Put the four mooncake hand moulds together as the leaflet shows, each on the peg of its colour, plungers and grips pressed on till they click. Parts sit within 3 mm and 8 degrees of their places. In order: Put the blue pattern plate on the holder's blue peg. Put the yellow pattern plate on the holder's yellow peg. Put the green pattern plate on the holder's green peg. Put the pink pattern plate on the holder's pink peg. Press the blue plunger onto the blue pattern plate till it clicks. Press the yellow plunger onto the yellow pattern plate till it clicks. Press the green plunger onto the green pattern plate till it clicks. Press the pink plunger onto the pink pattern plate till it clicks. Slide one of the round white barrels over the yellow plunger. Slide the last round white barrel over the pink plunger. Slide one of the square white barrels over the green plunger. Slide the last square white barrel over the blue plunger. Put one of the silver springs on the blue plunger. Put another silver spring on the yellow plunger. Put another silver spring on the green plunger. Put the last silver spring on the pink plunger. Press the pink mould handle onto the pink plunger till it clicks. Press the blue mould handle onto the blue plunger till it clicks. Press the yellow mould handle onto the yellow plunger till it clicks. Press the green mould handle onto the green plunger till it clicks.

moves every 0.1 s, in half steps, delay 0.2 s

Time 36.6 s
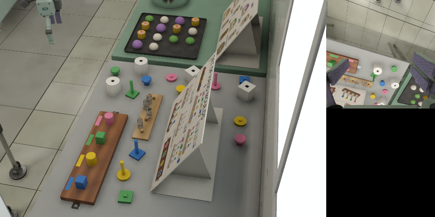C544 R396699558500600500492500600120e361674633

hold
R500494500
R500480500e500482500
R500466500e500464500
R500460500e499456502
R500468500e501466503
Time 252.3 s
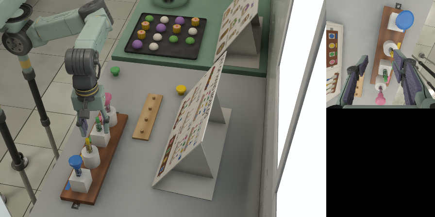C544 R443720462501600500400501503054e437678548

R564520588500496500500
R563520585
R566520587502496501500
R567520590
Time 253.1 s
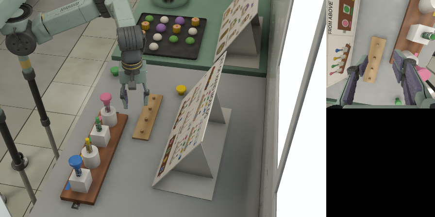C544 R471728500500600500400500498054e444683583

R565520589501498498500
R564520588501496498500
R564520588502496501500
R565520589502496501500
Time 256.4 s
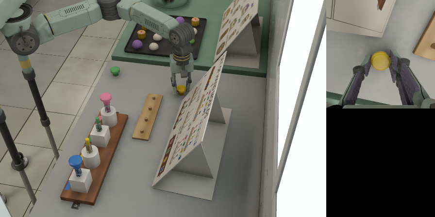C544 R509762552500600500400500491037e441704612

R490448489
R471436466e496474495
R450440444e499474490
R439452428
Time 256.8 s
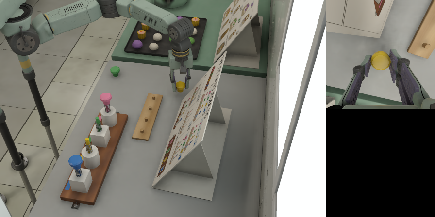C544 R507754550500600500400500491037e441701612

R433458422500500500500
R429468420
R429472417
R427474416
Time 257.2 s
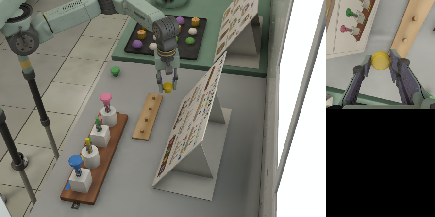C544 R494744535501600500400501491037e441695608

R427474416
R429474417
R430474418
R429474417
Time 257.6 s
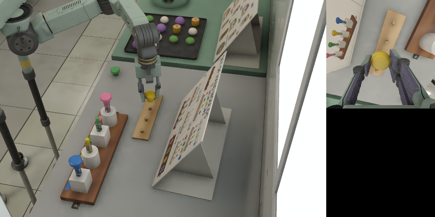C544 R478738517501600500400501491037e443690601

R429474420
R427474416
R429474417
R429474417
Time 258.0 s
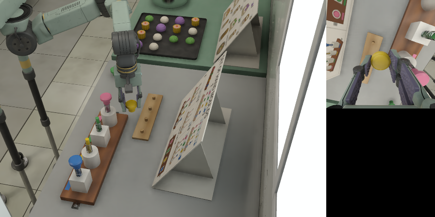C544 R463733499501600500400501491037e444686588

R427474416
R429474417
R429474420
R433476422
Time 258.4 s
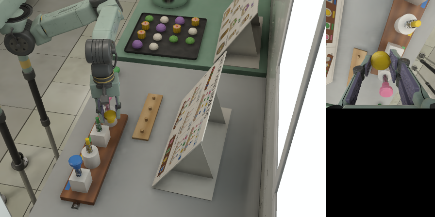C544 R447727481501600500400501491037e443681572

R441482431
R458498453
R480512476
R494512491
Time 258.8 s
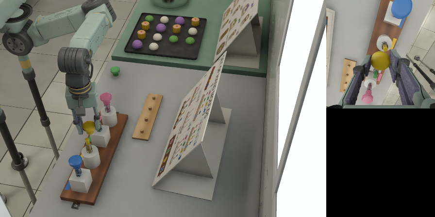C544 R434722465501600500400501491037e439677555

hold
hold
hold
R502512501502500501500
R501522503504500500500
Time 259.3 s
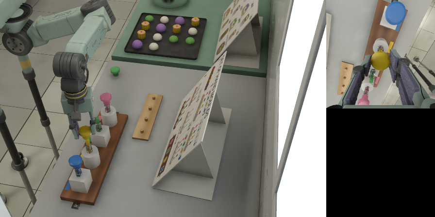C544 R432724463500600500400500491037e439678552

R500524500
R500522500
R500520500
R502520501
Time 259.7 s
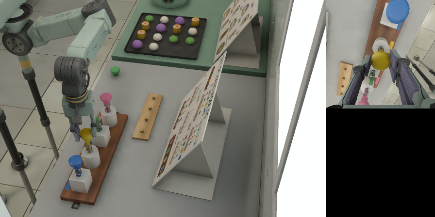C544 R432728463500600502400500491037e439680551

R500518500
R500518500
R500520500
R500528500
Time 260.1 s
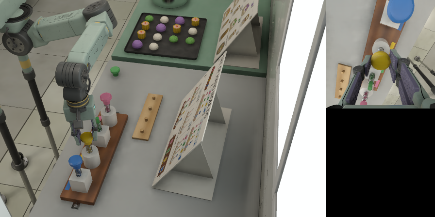C544 R432732463500600502400500491037e440681552

hold
hold
R502518501
R502508501
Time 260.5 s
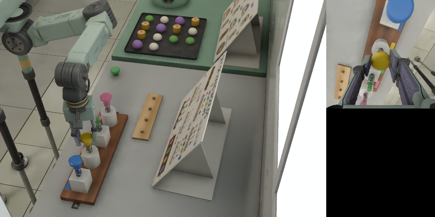C544 R432732463501600501400501491037e440682552

R502500501
R502494501
R500494500
hold
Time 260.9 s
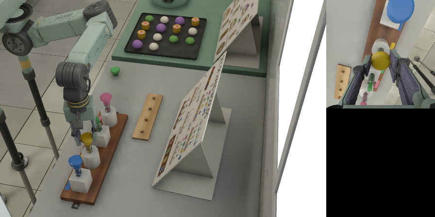C544 R432732463500600502400500491037e440681552

hold
R500498500
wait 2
R500504500
R500510500
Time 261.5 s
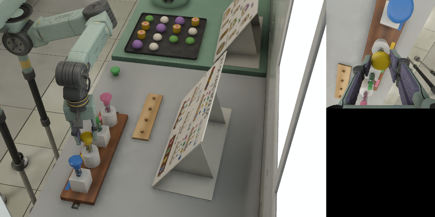C544 R432731463500600502400500491037e440681552

hold
hold
R500504500500500500516
hold
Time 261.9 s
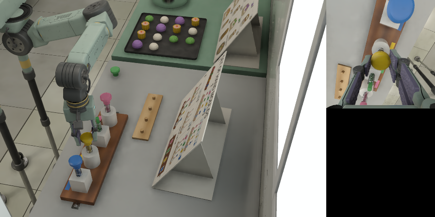C544 R432732463500600502400500491037e440681552

hold
hold
hold
hold
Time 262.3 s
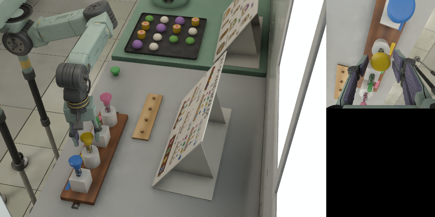C544 R432733463500600502400500491054e440682552

R500496500
R500474500
R501448505
R502436532
R505438561
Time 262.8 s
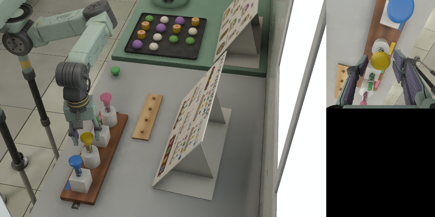C544 R432731463500600502400500491054e440681552

R508460587
R509486601e514500597
R508506606
R509516608
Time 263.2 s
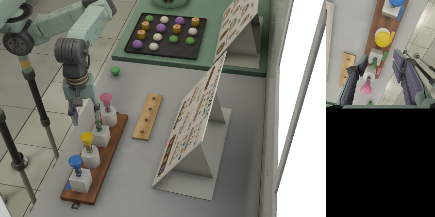C544 R433719475501600501400501491054e440675563

R508518606
R507520607
R508520606
R508520606499500502500
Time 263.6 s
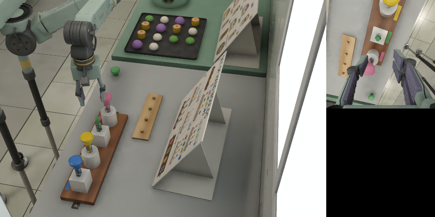C544 R435721498501600501400501491054e441677586

R508520606
R509520608
R509518608
R507518607e440512602
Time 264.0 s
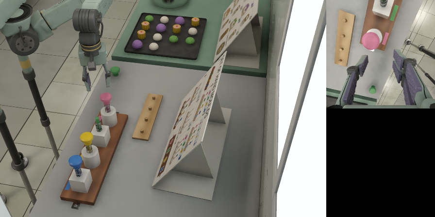C544 R436725521501600500400501491054e437683609

R509520608e430508600
R508520606e422502590
R508520606e412500587
R508520606e413510578
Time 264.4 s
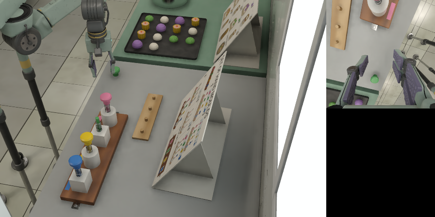C544 R438729544501600500400501491054e425687632

R508522606e405506571
R508526603e409514562
R506530595e422530551
R507534577500500500500e433520537
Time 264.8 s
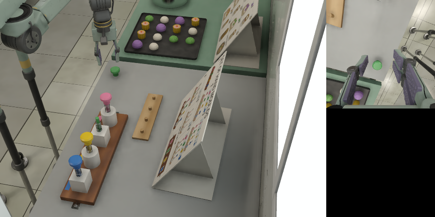C544 R440733567500600500400500491054e405689649

R504536547e451496519
R503534523e473492509
R500522504
hold
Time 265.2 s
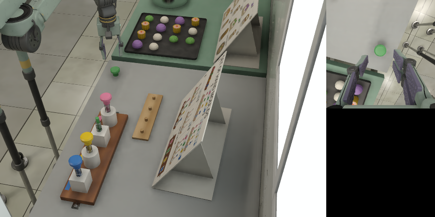C544 R441741584500600499400500491054e390692658

hold
hold
R503524499
R503550499
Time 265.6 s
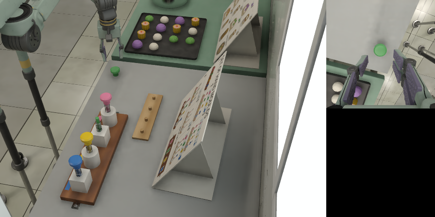C544 R441743585500600500400500491054e389692658

R502566501
R500570500
R500558500
R500540500
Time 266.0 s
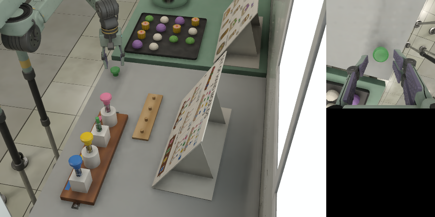C544 R442755585500600500400500491054e390696659

R500522500
R500506500
hold
hold
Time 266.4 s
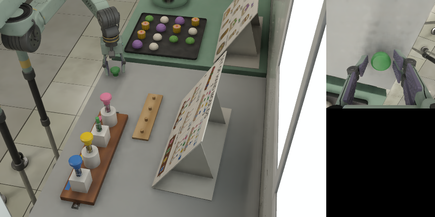C544 R442762585500600500400500491054e391701659

R500500500500500500474
hold
hold
hold
hold
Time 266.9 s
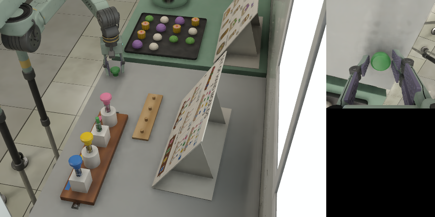C544 R442762585500600500400500491040e390701659

hold
hold
hold
R500496500
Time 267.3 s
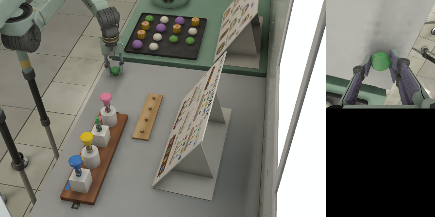C544 R442762585500600500400500491037e390701659

R498474496
R496448488
R486434461
R478434433
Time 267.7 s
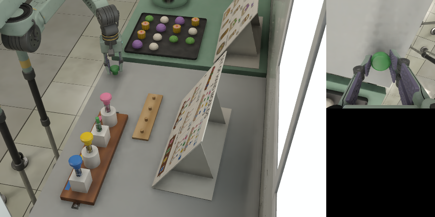C544 R441758584500600500400500491037e390700659

R470442414
R465452407
R466460402
R466462398
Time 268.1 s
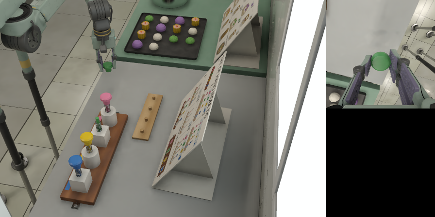C544 R436745569501600501400501491037e399690653

R472464396e579470424
R479462396e584486415
R487462394e588498406
R493462393e581498397
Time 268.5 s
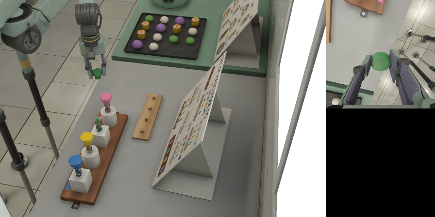C544 R429736547500600501400500491037e414680639

R499464394e566488395
R508464395e559496391
R515464394e549498392
R520466393e534488394
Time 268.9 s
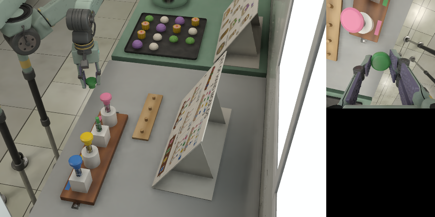C544 R428728525500600501400500491037e431678617

R524468395e518478397
R527472397e512482400
R527486402
R524504414
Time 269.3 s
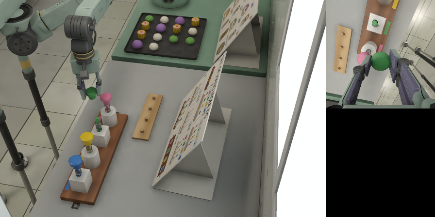C544 R433721502499600501400499491037e439676593

R516522447
R508532479
R504524498
R502508501
